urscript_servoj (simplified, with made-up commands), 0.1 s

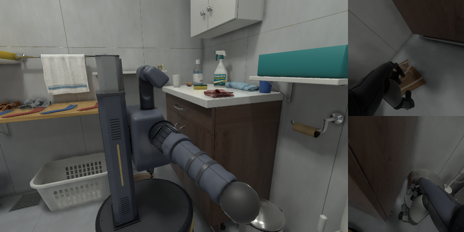R joints 49 80 -102 128 -13 -28 124, 365 -227 333, 4 50 -87, 100 -8 0, 16, tips 17 25 107, 17 68 108, 7 44 74, -10 40 66, -22 39 59. L joints 22 67 -110 104 -7 -71 168, 167 446 133, 0 0 -100, -39 -92 0, 25, tips 17 -19 107, 17 -75 108, 6 -44 74, -10 -40 66, -21 -39 59. Torso joints 230. Base. Camera -162 -812 1000, 38 89 -26, 91 -41 -3
right: servoj([0.8483, 1.3942, -1.7782, 2.2383, -0.2217, -0.4953, 2.1661])
right: rq_move(212)
right: set_thumb([0.017, 0.025, 0.107])
right: set_index([0.017, 0.068, 0.108])
right: set_middle([0.007, 0.044, 0.074])
right: set_ring([-0.010, 0.040, 0.066])
right: set_little([-0.022, 0.039, 0.059])
left: servoj([0.3862, 1.1663, -1.9212, 1.8179, -0.1149, -1.2453, 2.9259])
left: rq_move(188)
left: set_thumb([0.017, -0.019, 0.107])
left: set_index([0.017, -0.075, 0.108])
left: set_middle([0.006, -0.044, 0.074])
left: set_ring([-0.010, -0.040, 0.066])
left: set_little([-0.021, -0.039, 0.059])
set_torso([0.230])
set_base([0.000, 0.000, 0.0000])

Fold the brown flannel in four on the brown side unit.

right: servoj([0.8471, 1.3933, -1.7781, 2.2374, -0.2237, -0.4954, 2.1677])
right: rq_move(211)
right: set_thumb([0.018, 0.025, 0.106])
right: set_index([0.017, 0.068, 0.107])
right: set_middle([0.007, 0.044, 0.073])
right: set_ring([-0.010, 0.041, 0.066])
right: set_little([-0.021, 0.039, 0.059])
left: servoj([0.3804, 1.1667, -1.9220, 1.8126, -0.1205, -1.2410, 2.9320])
left: set_index([0.017, -0.074, 0.108])
